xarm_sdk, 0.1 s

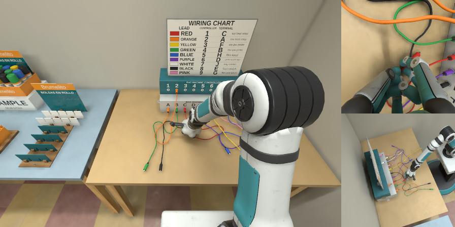R 574 92 854, 37 9 -92, 52 -85 12, 21, tips 0 25 105, 18 -6 147, 11 15 147, 4 -11 124, 23 10 79. Base. Head 0 45. Camera 23 187 1557, 71 0 -71, 0 -100 0
arm.set_servo_cartesian([573.5, 92.2, 853.8, 172.6, -21.1, 34.2])
arm.set_gripper_position(111)
arm.move_thumb(0.0, 24.9, 105.2)
arm.move_index(17.7, -5.7, 146.8)
arm.move_middle(10.9, 14.6, 146.9)
arm.move_ring(3.8, -11.3, 124.2)
arm.move_little(23.2, 9.5, 78.9)
base.move(0.0, 0.0, 0.0)
head.move(0.1, 45.0)

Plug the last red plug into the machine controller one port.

arm.set_servo_cartesian([573.5, 92.2, 853.8, 172.6, -21.2, 34.2])
arm.set_gripper_position(152)
arm.move_thumb(0.0, 27.9, 99.2)
arm.move_index(17.4, -5.8, 146.2)
arm.move_middle(11.0, 14.5, 147.0)
arm.move_ring(12.6, -16.4, 111.7)
arm.move_little(21.1, 6.9, 91.7)
